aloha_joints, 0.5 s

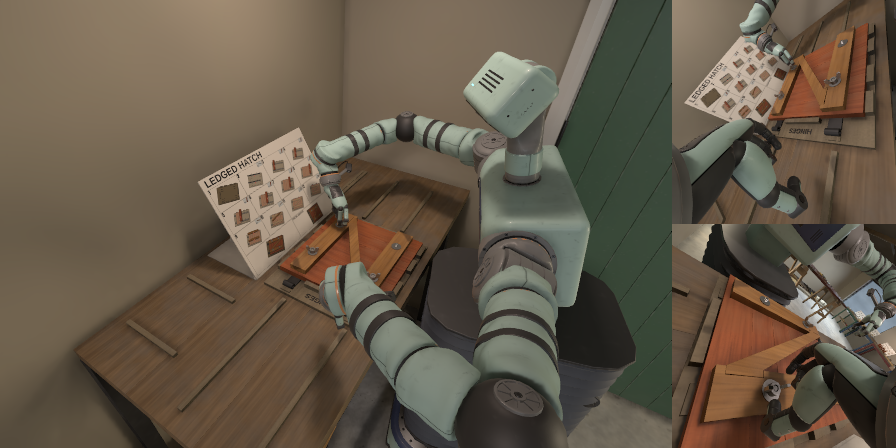R joints 86 57 -74 87 152 -91 -59, 496 -136 64, 0 0 -100, -61 79 0, 25, tips 13 13 90, 13 65 91, 6 36 62. L joints 31 107 -22 137 110 -43 10, 394 252 122, 0 0 -100, -64 77 0, 27, tips 13 -12 91, 13 -67 91, 6 -37 62. Torso joints 164. Base. Camera 250 709 713, 23 -76 -60, -95 -30 1
[0.538, 1.875, -0.390, 2.399, 1.913, -0.751, 0.174, 0.34, 0.013, -0.012, 0.091, 0.013, -0.067, 0.091, 0.006, -0.037, 0.062, 1.504, 0.990, -1.297, 1.523, 2.657, -1.587, -1.031, 0.31, 0.013, 0.013, 0.090, 0.013, 0.065, 0.091, 0.006, 0.036, 0.062, 0.164, 0.000, 0.000, 0.000]

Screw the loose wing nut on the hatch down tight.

[0.540, 1.858, -0.393, 2.396, 1.903, -0.765, 0.183, 0.33, 0.014, -0.012, 0.091, 0.013, -0.067, 0.091, 0.006, -0.037, 0.063, 1.482, 0.973, -1.321, 1.502, 2.633, -1.553, -1.075, 0.21, 0.014, 0.017, 0.090, 0.014, 0.056, 0.091, 0.006, 0.037, 0.062, 0.165, 0.000, 0.000, 0.000]
